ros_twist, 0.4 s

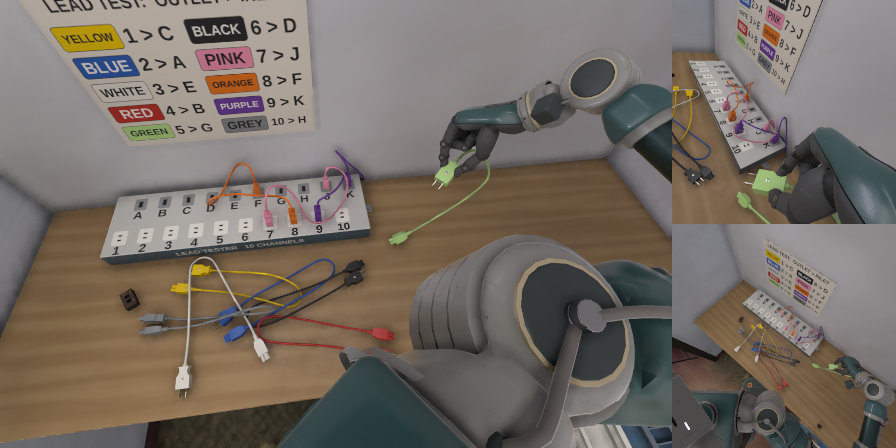R 230 -478 277, 3 29 -96, 100 -4 2, 5, tips 16 32 124, 17 58 125, 7 45 63, -10 43 56, -22 42 51. Base. Head -45 57. Camera 98 -55 694, 38 -38 -84, -71 -71 0

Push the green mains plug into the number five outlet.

twist: {linear: {x: -0.059, y: 0.027, z: 0.237}, angular: {x: -0.51, y: -0.01, z: 0.32}}
gripper: {position: 0.000}
thumb: {thumb_x: 0.005, thumb_y: -0.001, thumb_z: 0.000}
index: {index_x: 0.000, index_y: 0.000, index_z: 0.000}
middle: {middle_x: 0.000, middle_y: 0.000, middle_z: 0.000}
ring: {ring_x: 0.000, ring_y: 0.000, ring_z: 0.000}
little: {little_x: 0.000, little_y: 0.000, little_z: 0.000}
cmd_vel: {linear: {x: 0.000, y: 0.000}, angular: {z: 0.000}}
head: {pan: 0.00, tilt: 0.00}
